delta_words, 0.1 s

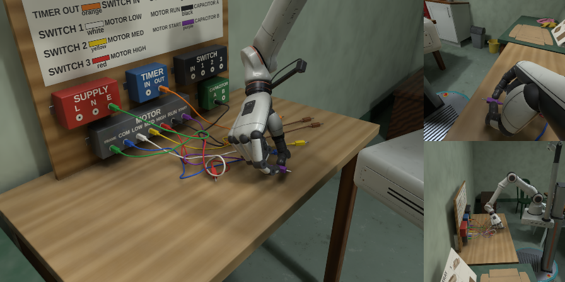R 141 469 701, 38 87 -31, -62 -1 -79, 0, tips 25 51 154, 27 79 157, 9 64 87, -14 61 78, -32 60 71. Base. Camera 497, -2 48 88, 100 4 0

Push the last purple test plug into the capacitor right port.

R right 2 up 17 away 6 tipnear 2 cw 8 tipright 1t501508497i501491496m500499501r500500500l501500500 B500500500
